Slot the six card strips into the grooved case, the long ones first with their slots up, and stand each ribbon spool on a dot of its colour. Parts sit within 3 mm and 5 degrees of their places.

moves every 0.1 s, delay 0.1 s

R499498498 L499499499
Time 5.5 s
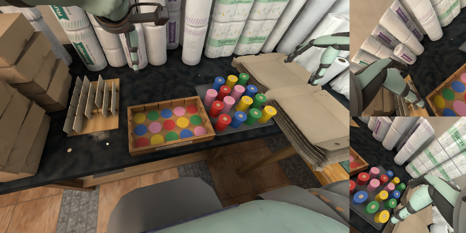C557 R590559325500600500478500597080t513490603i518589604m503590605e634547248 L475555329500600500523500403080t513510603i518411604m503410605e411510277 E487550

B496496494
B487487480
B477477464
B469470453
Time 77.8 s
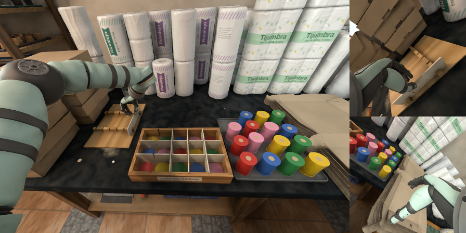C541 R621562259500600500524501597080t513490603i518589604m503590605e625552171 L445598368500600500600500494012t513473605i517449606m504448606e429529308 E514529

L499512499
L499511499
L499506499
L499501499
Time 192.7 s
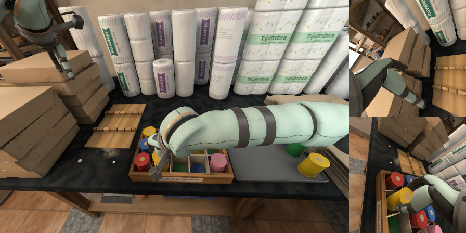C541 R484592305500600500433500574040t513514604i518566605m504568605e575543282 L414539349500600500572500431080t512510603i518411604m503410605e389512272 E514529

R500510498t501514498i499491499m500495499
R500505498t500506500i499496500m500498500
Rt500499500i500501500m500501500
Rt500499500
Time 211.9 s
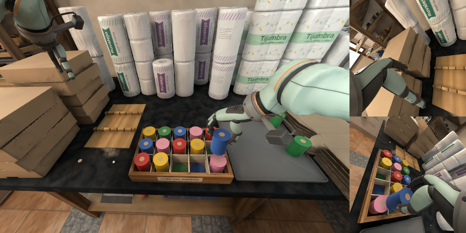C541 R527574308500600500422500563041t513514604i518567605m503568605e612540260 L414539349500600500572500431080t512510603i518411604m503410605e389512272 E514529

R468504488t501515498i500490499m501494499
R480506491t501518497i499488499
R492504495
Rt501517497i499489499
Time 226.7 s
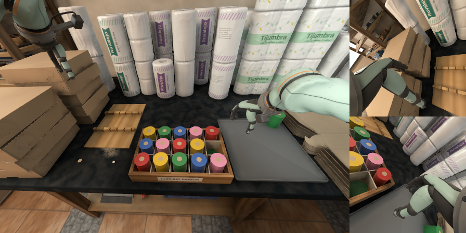C541 R556584332499600500470500595059t512503605i518575605m503575605e615541257 L414539349500600500572500431080t512510603i518411604m503410605e389512272 E514529

R546498521501510500500
R547499521500510500500
R548499521500509499500
R547498522501510499500
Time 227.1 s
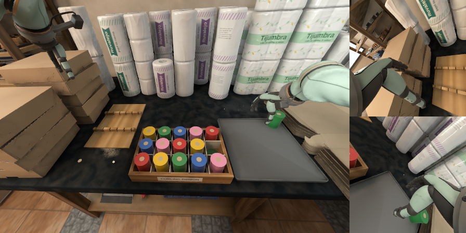C541 R580584343499600499486501599059t512503605i518575605m503575605e617543254 L414539349500600500572500431080t512510603i518411604m503410605e389512272 E514529

R547498522501510499500
R545501520501510499500
R540504519501510500500
R531508515501507500500
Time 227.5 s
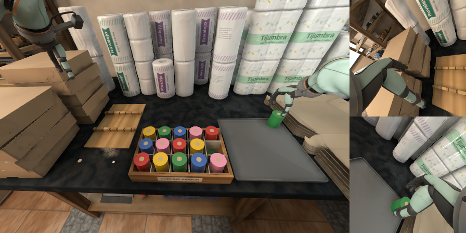C541 R600585352499600500502500600059t512503605i518575605m503575605e615545257 L414539349500600500572500431080t512510603i518411604m503410605e389512272 E514529

R519512509
R510511504
hold
hold
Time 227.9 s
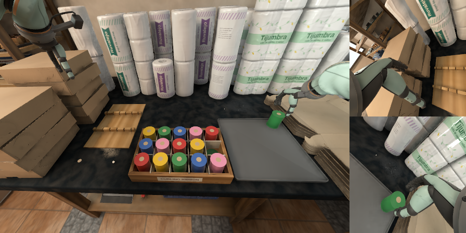C541 R606590355500600500504500600059t512503605i518575605m503575605e614548258 L414538349500600500572500431080t512510603i518411604m503410605e389512272 E514529

hold
R499499498
hold
R500499499
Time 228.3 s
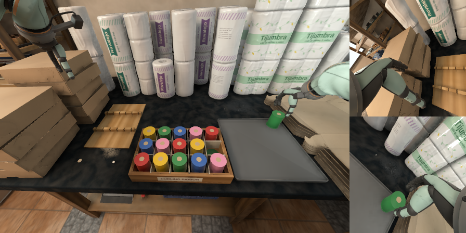C541 R605590355500600500504500600059t512503605i518575605m503575605e614548258 L414539349500600500572500431080t512510603i518411604m503410605e389512272 E514529

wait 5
R500500499
R499506499
R499514498t500503500i500497500m500497501
R500517498t500505500m500498500e498506503
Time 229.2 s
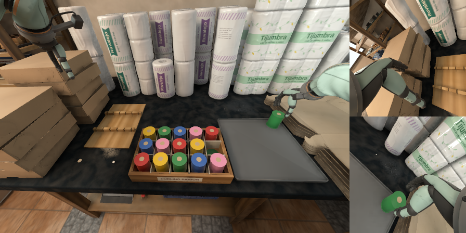C541 R605592355500600500504500600059t512504605i518575605m503575605e615550258 L414539349500600500572500431080t512510603i518411604m503410605e389512272 E514529

R500516499t501519499i500488500m500494500
R499508499500501500500t500503500i500498500m500499500
R500502498t500497500m500499500
Rt500493500i500503500m500501500
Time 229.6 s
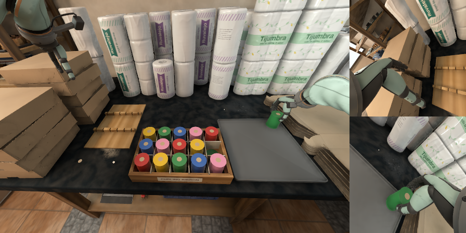C541 R605598356500600500505500600044t513513605i518569605m503571605e614552259 L414539349500600500572500431080t512510603i518411604m503410605e389512272 E514529

Rt500502500i500497500m500497500
Ri500495500m500495500
hold
Rt500501500i500499500m500499500
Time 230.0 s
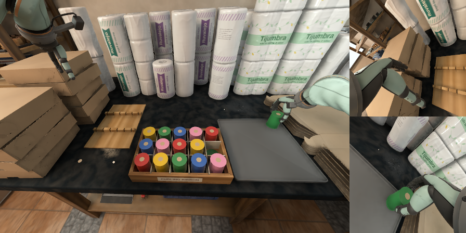C541 R605599356500600500505500600044t513511605i518568605m504568605e614552259 L414539349500600500572500431080t512510603i518411604m503410605e389512272 E514529

Rt501516498i499491499m500496499
Rt502531492i499481496m500491498
R500496499t504540485i499474493m500486497
R499488499500499500500t503535488i499476494m500487497
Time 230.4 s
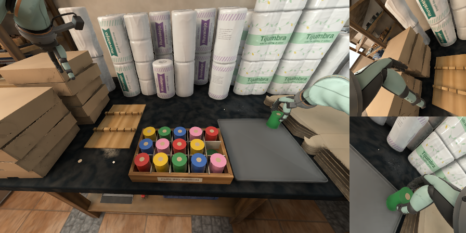C541 R605598356500600500505500600039t513515604i518567605m503568605e614551259 L414539349500600500572500431080t512510603i518411604m503410605e389512272 E514529

R498477498500497500500t503531490i500477495
R495463495500494500500t502524493i500482496m501490498
R489454493500490500500t501517496i500487498m501492499
R478458488500488500500t500512498i499490499m501494499
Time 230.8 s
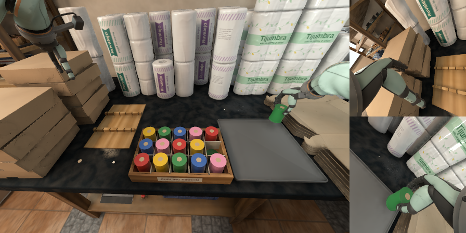C541 R604587355500600500498500600040t513514604i518566605m503567605e614548258 L414539349500600500572500431080t512510603i518411604m503410605e389512272 E514529

R469468484500487500500t500510498i499493499m500496499
R462480480500486500500t500507499i499494499
R456489477500485500500t500506500i500496500m500497500
R453495476500486501500t500508500i500495500
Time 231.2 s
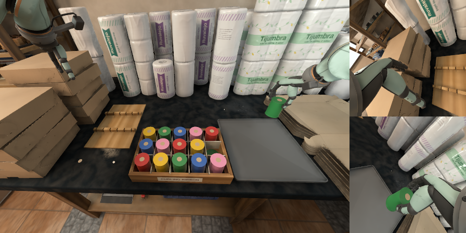C541 R586575346501600501474500597042t513512604i518566605m503567605e617542255 L414539349500600500572500431080t512510603i518411604m503410605e389512272 E514529

R452498475499488501500t501514498i500492499m500495499e500495499
R451499475499488501500t501521496i499487498m500493499
R451499475500488501500m500493498
R451499475500488501500t501518496i500488498
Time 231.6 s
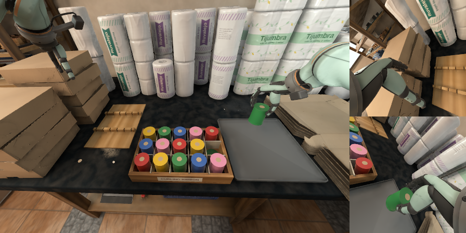C541 R568574337500600500459500591040t513513605i518566605m503567605e617540254 L414539349500600500572500431080t512510603i518411604m503410605e389512272 E514529

R450499475499488500500t501516497i500490498m501494498
R451499475499488500500t501514498i500491499m501495499
R452499475500488501500t501513498i499493499
R456500477500488501500
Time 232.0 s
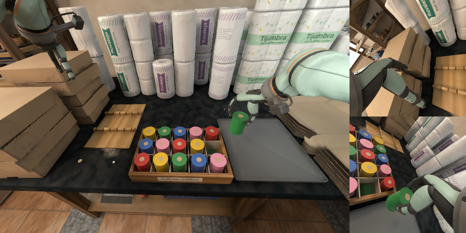C541 R546574326501600500443500582041t513513605i518566605m503567605e614539257 L414539349500600500572500431080t512510603i518411604m503410605e389512272 E514529

R462502480499488501500
R472505485499493501500i500492499
R481507489t501514498i500491499
R491504493
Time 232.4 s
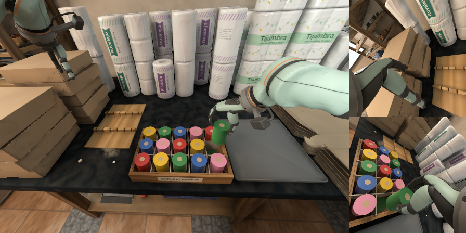C541 R531576319500600500433500574041t513513605i518566605m504567605e610539262 L414539349500600500572500431080t512510603i518411604m503410605e389512272 E514529

R498500497
hold
hold
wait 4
R501507498
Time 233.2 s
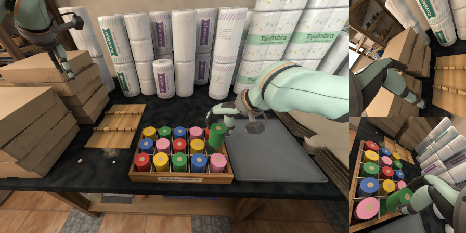C541 R530577318500600500433500574041t513513605i518566605m504567605e609540263 L414539349500600500572500431080t512510603i518411604m503410605e389512272 E514529

R501516498
R501525498
R501530499
R501527499
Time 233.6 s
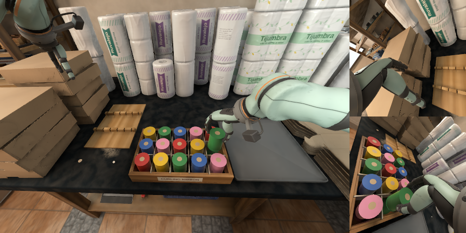C541 R530586318500600500433500574041t513513605i518566605m504567605e610546264 L414539349500600500572500431080t512510603i518411604m503410605e389512272 E514529

R501520498
R500514498
R500510498t501510498i499494499m500496499
Rt500503500i500498500m500499500
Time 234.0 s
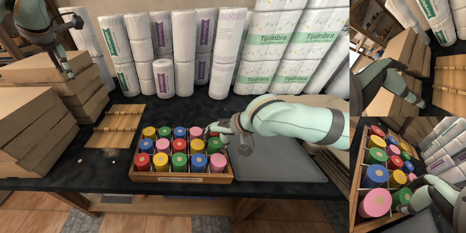C541 R530596318500600500433500574041t513513605i518566605m504567605e610551264 L414539349500600500572500431080t512510603i518411604m503410605e389512272 E514529

R501500499t500499500i500501500m500501500
Rt500499500m500502500
Rt500499500i500502500m500502500
Rt500498500i500503500m500503500
Rt500494500i500506500m500505500
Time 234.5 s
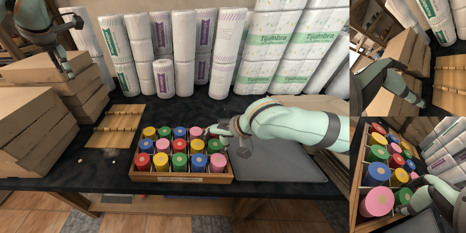C541 R530597318500600500433500574045t513510605i518568605m503569605e610551264 L414539349500600500572500431080t512510603i518411604m503410605e389512272 E514529

Rt500495500i500504500m500503500
Rt500497500
hold
R500496499t500497500i500503500m500503500
R500488499t500492500i500509500m500509500
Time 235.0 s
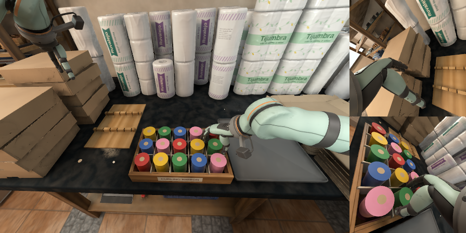C541 R530597318500600500433500574054t513506605i518572605m503572605e610551264 L414539349500600500572500431080t512510603i518411604m503410605e389512272 E514529

R501478499t500487499i500514499m500514500
R502465498t500486499i499510500m500514500
R505455498i500508499
R511451499t500495499i500504499
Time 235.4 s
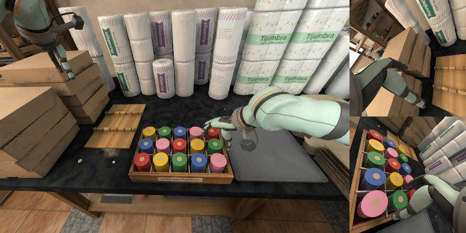C541 R530585318500600500433500574080t513492604i518586605m503587605e610543262 L414539349500600500572500431080t512510603i518411604m503410605e389512272 E514529

R516454499500499500500
R516465499
R513477499
R507488499
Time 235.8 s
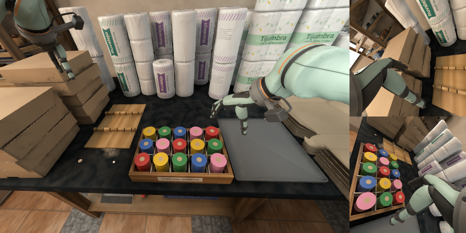C541 R537568318500600500432500574080t513489603i518588605m503589605e612535259 L414539349500600500572500431080t512510603i518411604m503410605e389512272 E514529

R502495499
hold
hold
hold
